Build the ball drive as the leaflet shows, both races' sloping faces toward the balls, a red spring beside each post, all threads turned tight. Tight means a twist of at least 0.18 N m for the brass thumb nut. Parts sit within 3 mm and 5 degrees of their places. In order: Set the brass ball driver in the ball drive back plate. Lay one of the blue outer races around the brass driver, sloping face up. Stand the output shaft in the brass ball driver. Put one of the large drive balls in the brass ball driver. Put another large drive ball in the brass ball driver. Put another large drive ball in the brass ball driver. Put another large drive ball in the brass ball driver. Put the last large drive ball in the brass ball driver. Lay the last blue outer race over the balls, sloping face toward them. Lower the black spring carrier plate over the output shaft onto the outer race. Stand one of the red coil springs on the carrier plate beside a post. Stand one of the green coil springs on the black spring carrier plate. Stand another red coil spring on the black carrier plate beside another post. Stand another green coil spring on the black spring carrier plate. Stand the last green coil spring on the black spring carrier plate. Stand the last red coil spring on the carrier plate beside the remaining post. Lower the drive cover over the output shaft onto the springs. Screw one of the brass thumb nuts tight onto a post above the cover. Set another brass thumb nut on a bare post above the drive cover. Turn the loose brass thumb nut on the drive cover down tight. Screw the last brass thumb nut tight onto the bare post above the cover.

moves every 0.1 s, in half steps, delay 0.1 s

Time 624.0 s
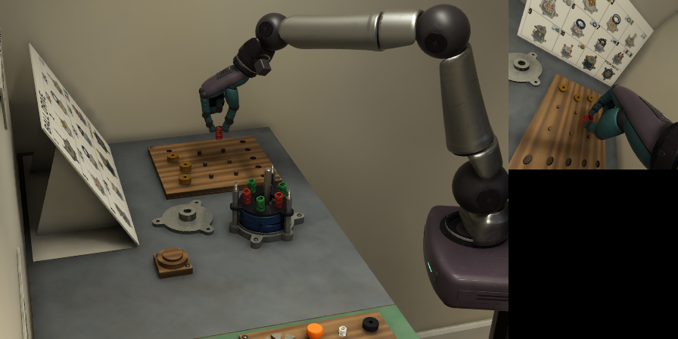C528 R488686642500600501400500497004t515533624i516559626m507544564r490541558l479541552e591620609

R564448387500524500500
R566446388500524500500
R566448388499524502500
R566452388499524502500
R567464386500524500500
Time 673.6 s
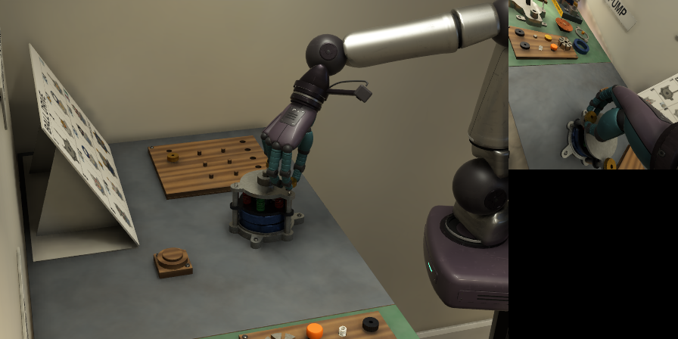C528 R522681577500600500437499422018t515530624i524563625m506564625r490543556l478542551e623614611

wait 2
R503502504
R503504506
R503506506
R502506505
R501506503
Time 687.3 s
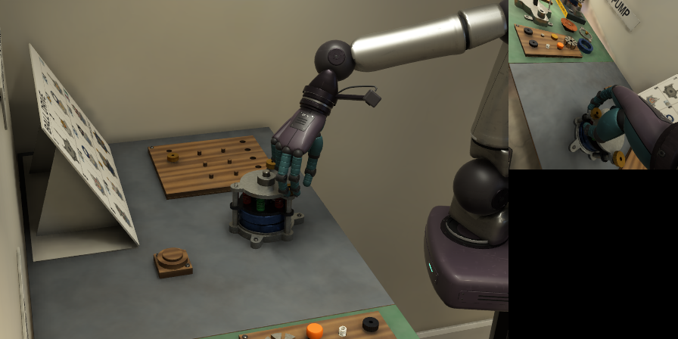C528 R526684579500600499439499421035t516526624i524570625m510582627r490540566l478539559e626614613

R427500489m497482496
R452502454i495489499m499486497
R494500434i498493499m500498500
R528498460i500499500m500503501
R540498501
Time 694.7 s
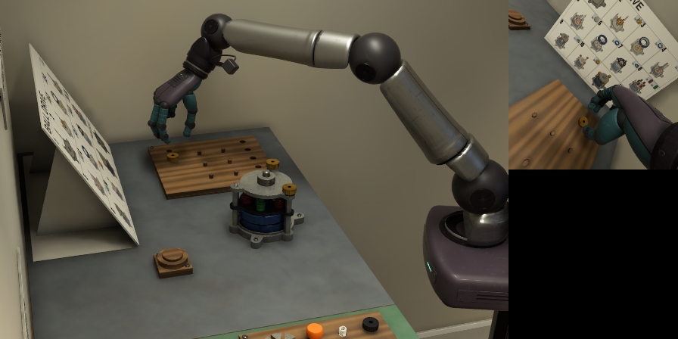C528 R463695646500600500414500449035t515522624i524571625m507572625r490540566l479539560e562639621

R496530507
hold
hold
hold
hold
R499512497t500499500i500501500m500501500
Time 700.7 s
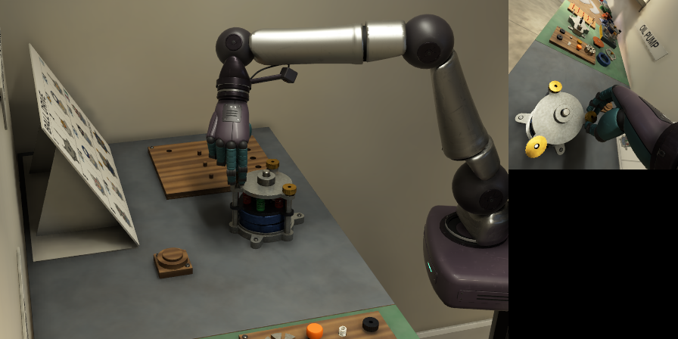C528 R498683583500600501494501400018t515530624i524563625m506564625r490542556l478542551e583623605

R502504501
hold
R504502502t502517494i498492497m500492497r500501500
hold
hold
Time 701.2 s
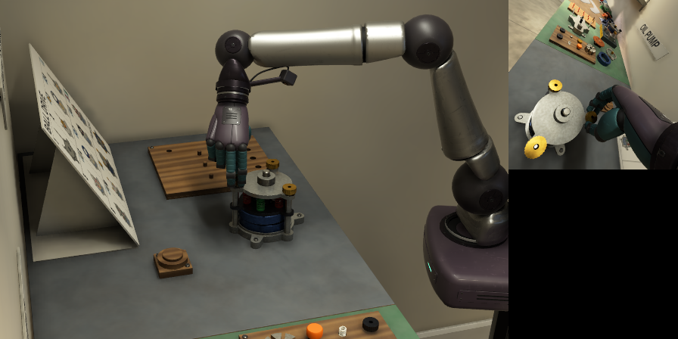C528 R498684583500600501494501400018t514531624i524562625m506564625r490542556l478542551e583623605

hold
Rt502508498i499496499m500495499
Rt500500501i501500500m500499500
Rt500498500i500502500m500502500
Rt500497500i500504500m500504500
hold
Ri500502500
Rt500499500i500501500r500499502l500499501
Rt501498500i500501500r500497503l500498504
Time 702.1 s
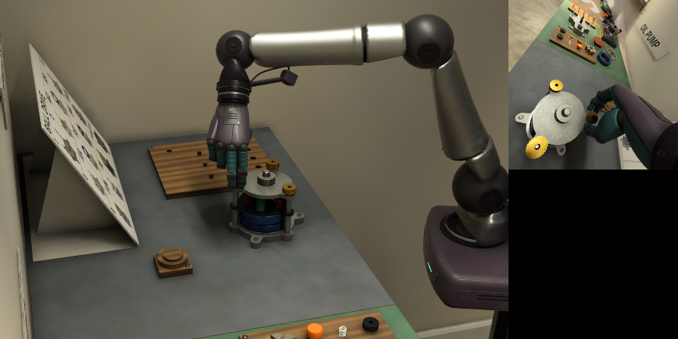C528 R498684583500600501494501400026t514527624i524566625m507569625r490543556l478542551e583623605

R499498488i500502501r500498506l501497504
R497498467r500500504l501499505
R512498456r500500503
R537498460t500501500r500500502l501500502
R550498490t501507500r500500502l500500502
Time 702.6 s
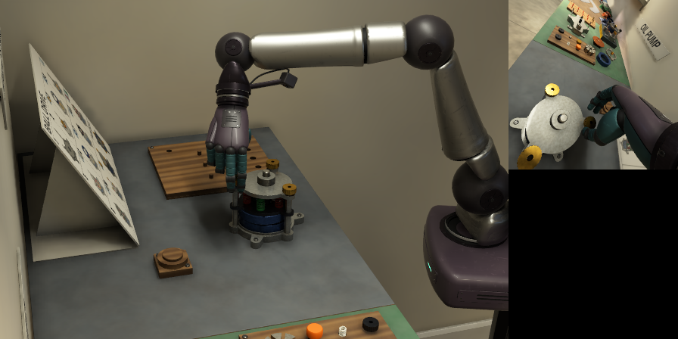C528 R498684580500600501494501400037t514517625i524569626m507569625r490541562l478540556e583623604

R544498537t501512500r500500502
R513498570r500500502l500500502
R474498575t500502500r500500502
R446498555t500499500
R429500537r500499501
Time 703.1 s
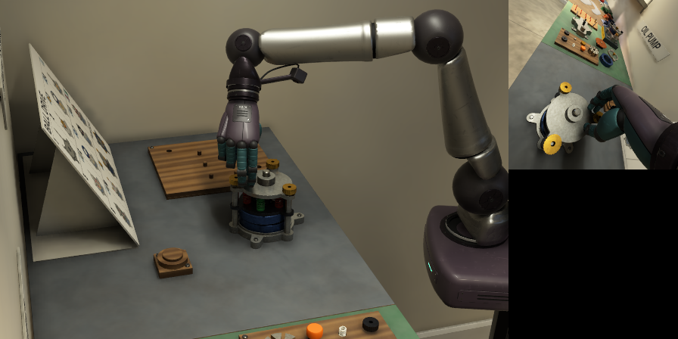C528 R502684586500600500494500400030t515527625i524568626m508574627r490541565l478539559e587621606

R432502509m498490498
R449504469t500499500m498485497
R484502440i496486498e492506473
R526500433i497487498m500499500e528486472
R558498445i499497499m500502500
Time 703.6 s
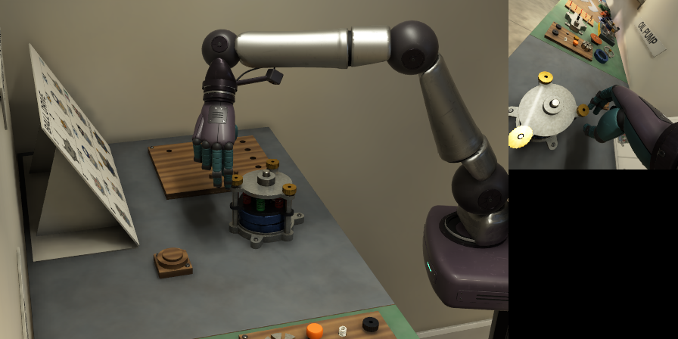C528 R492684583501600501494501400027t515525625i523569625m506566625r490540566l478539559e577626606

R575498465i501501500
R572498497
R557498541t512512499
R518498568t509515498
R474500575t502504499i500501500
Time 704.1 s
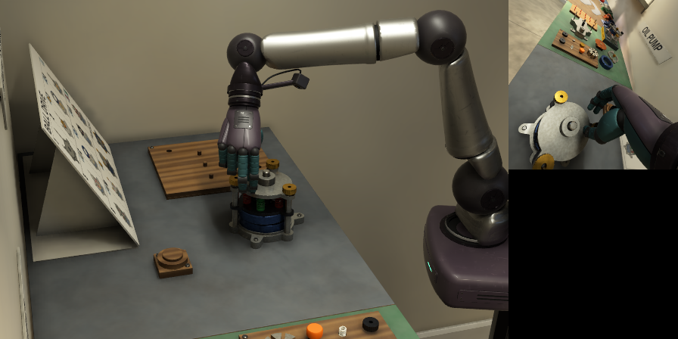C528 R504684581500600501494501400029t515524624i524568625m506568625r490540566l478539559e588621604

R445500557t499499500
R429500537
R432502509m498490498
R449502469m499485497
R484502440i496485498
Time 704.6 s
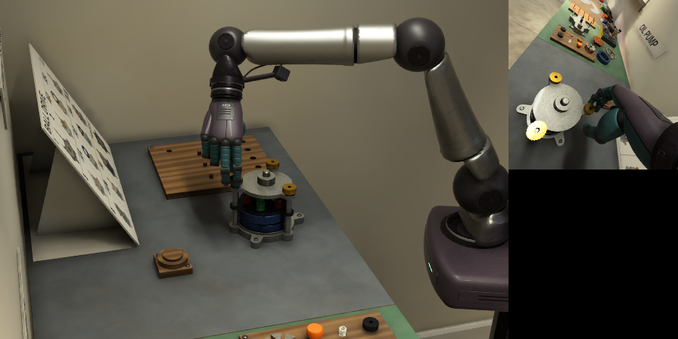C528 R494684587500600500495500400035t516525624i526581626m506570625r490540566l478539559e579625607

R526498433i497487498m500499500
R558498445i499497500m500502501e556472480
R575496465i500501501m500503501
R572498497i501503501
R556498540t510512500
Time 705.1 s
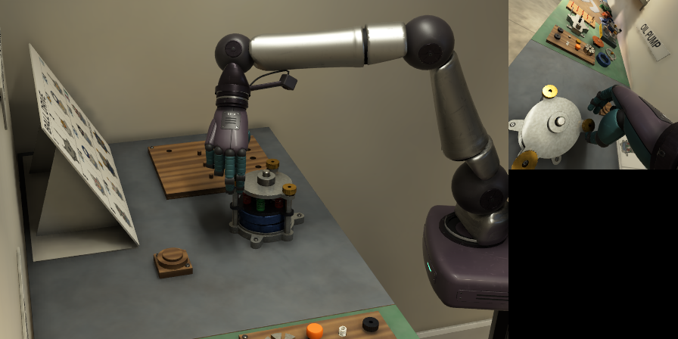C528 R499684579500600501494501400040t508513624i523568625m506568625r490540566l478539559e583623604

R518498568t507514499
R474500575t501504500
R458500541t499500500
R463500497
R478502477m498491498
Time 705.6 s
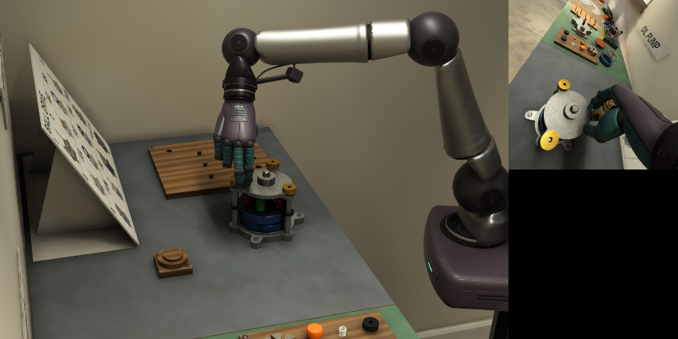C528 R500684586500600500495500400032t516526624i524569625m508578627r490540566l478539559e585622606

R491500479m498489497
Rt500499500m499492498
Rm500495498
R503498499
hold
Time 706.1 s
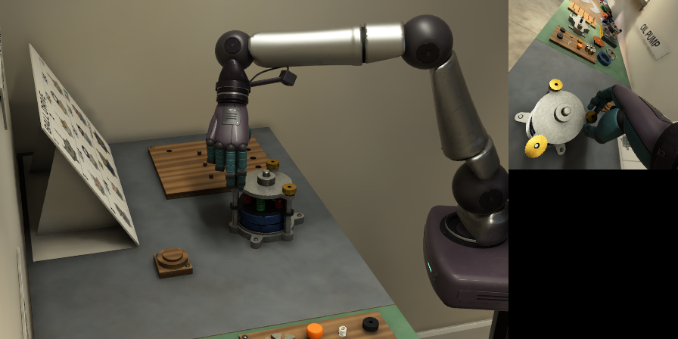C528 R498684583500600501494501400028t515525624i524569625m506567625r490540566l478539559e583623605

Rm500499500
R501498489
R500498466
R512498455m500501500
R537498459t500501500m500503501
R549498489t500507499
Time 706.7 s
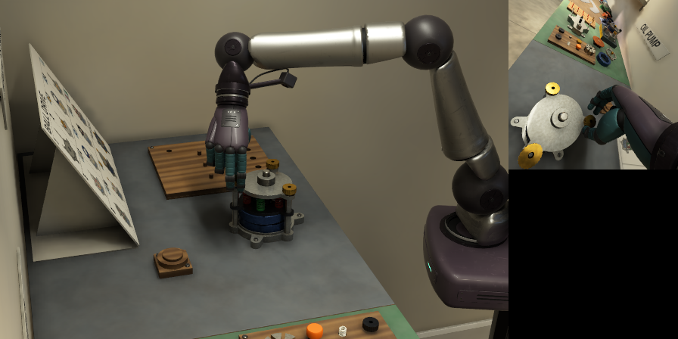C528 R498684580500600501494501400034t515518625i524569625m506566624r490540566l478539559e583623604

R544500537t501512499
R513500570t500510499e505498512
R474500575t500502500
R446498555t500499500
R429500537
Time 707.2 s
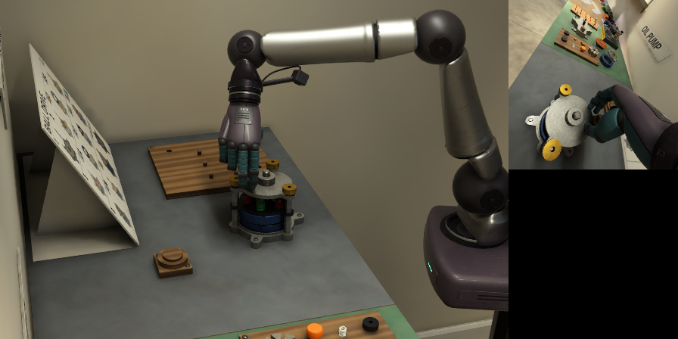C528 R502684585500600501494501400028t515527624i524569625m506570626r490540566l478539559e587621605

R432502509m499490498
R450502467i498494499m499486497
R485502438i496485498
R527498431i498488498m500499500
R560498446i500497499m500502500
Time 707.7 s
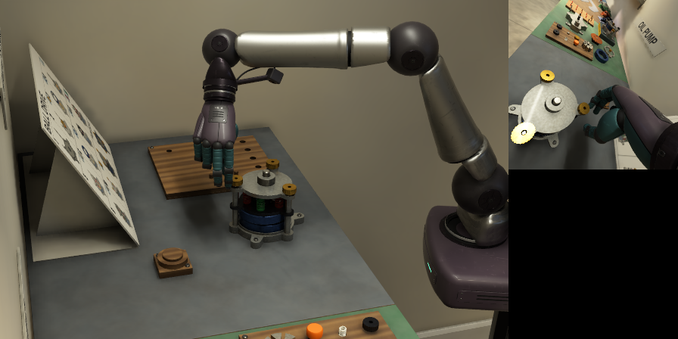C528 R491684584501600501494501400028t515525624i524570625m506566625r490540566l478539559e577627605

R574496467499500502500i500501500
R572498497i500503501m500502500
R556498540t512512500i500502501
R519498567t510516499e508496511
R474500575t502505500
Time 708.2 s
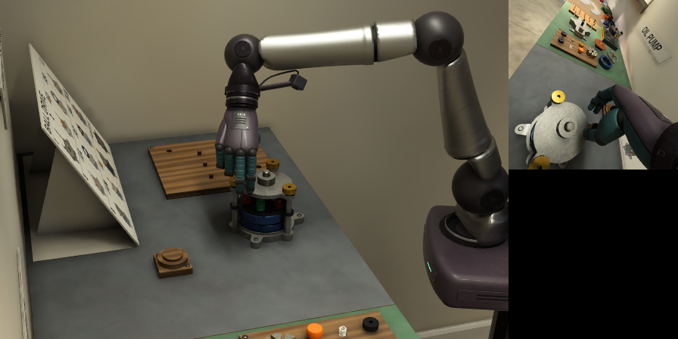C528 R503684579500600501494501400032t514522625i523569625m506569625r490540566l478539559e588621605

R445500557t499500500
R429500537
R432502509t498498500m499490498
R450502467m499486498
R484502440i497486498m500493499
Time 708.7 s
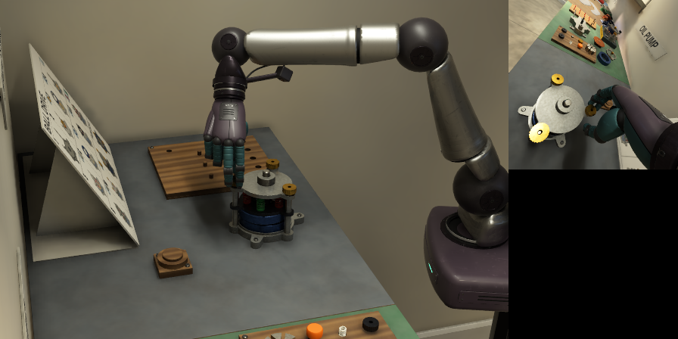C528 R495684587500600500495500400036t515526624i526581627m506572626r490540566l478539559e579625606

R527500431i498489498m500499500
R560498446i500498499m500502500
R575498465i500501500
R572498497t506504500m500502500
R556498540t513511500i500502501
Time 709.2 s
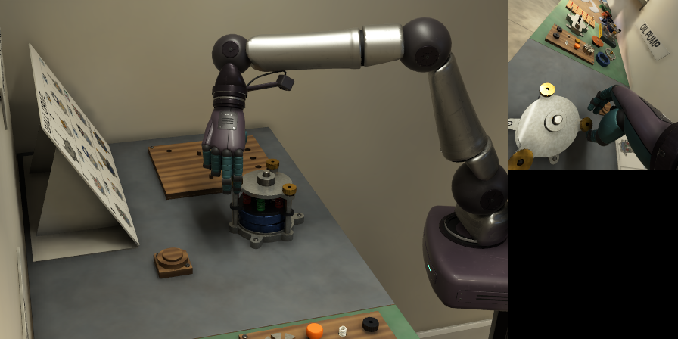C528 R497685579499600501494501400037t504515624i523567625m506568625r490540566l478539559e583623603

R519498567t511516499
R476500576t503505499
R445500557t499500500e441526505
R429500537
R432502509m498490498
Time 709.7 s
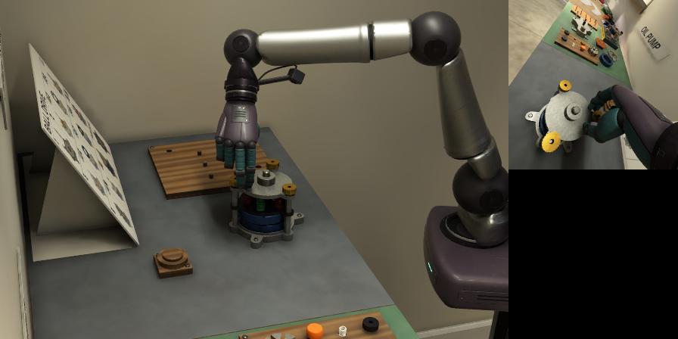C528 R499684587500600500495500400034t517526624i524570626m508580627r490540566l478539559e582624606

R450502467t499499500i499494499m498486497
R484502440i497486498
R527498431i498488498m500499500
R558498445i499497499m501502501
R575496465i500501500
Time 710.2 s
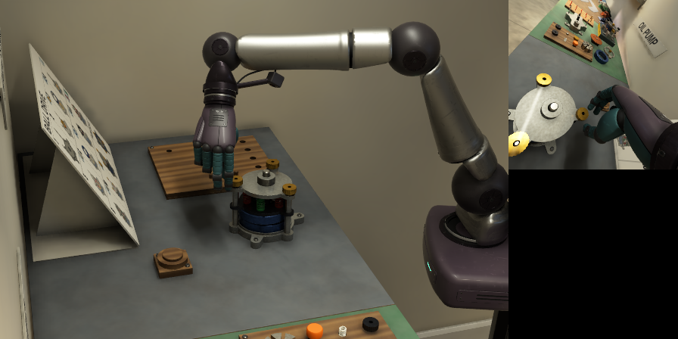C528 R493685581500600500494500400027t516525624i523567625m506566624r490540566l478539559e578626604

R572498497t505505500
R557498539t512512500i501502501m500501500
R519498567t509516499
R476500576t502505499
R445500557t499500500e441528505
